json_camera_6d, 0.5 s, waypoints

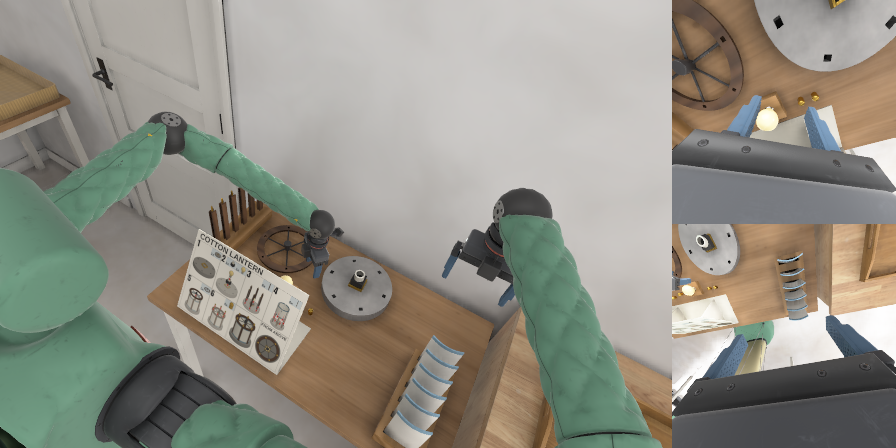R 283 125 796, -12 68 73, 86 43 -26, 110. L -78 144 1321, -15 68 71, 36 71 -60, 62. Base. Camera 1981, 11 -68 -73
{"right": {"position": [0.283, 0.125, 0.796], "rotation": [0.492, -0.597, 0.634, 0.863, 0.432, -0.263], "gripper": 0.110}, "left": {"position": [-0.078, 0.144, 1.321], "rotation": [0.920, -0.166, 0.354, 0.361, 0.710, -0.605], "gripper": 0.062}, "base": [0.000, 0.000, 0.000]}

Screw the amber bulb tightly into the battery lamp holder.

{"right": {"position": [0.283, 0.125, 0.796], "rotation": [0.492, -0.596, 0.634, 0.863, 0.432, -0.263], "gripper": 0.110}, "left": {"position": [-0.164, 0.154, 1.312], "rotation": [0.664, -0.283, 0.692, 0.692, 0.582, -0.426], "gripper": 0.062}, "base": [0.000, 0.000, 0.000]}
